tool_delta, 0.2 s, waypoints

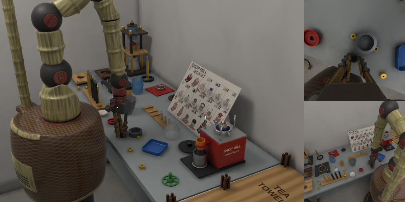R -159 883 1499, 0 100 0, 81 0 -58, 21. Camera 907, -1 43 90, 100 2 0

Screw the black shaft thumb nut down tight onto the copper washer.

R500502487500500499495
